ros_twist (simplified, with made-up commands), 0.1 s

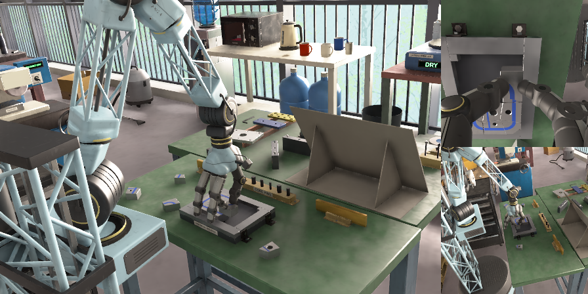R 425 -133 108, -1 -2 -100, -98 21 0, 10, tips 0 -19 176, 30 96 176, 0 14 179, -30 94 176. Camera -524 -843 767, 74 56 -38, 57 -82 -9

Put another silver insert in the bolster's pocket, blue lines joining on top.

twist: {linear: {x: -0.001, y: 0.009, z: -0.051}, angular: {x: -0.10, y: 0.07, z: -0.01}}
gripper: {position: 0.000}
thumb: {thumb_x: 0.000, thumb_y: 0.000, thumb_z: 0.000}
index: {index_x: 0.000, index_y: 0.000, index_z: 0.000}
middle: {middle_x: 0.000, middle_y: 0.000, middle_z: 0.000}
ring: {ring_x: 0.000, ring_y: 0.000, ring_z: 0.000}
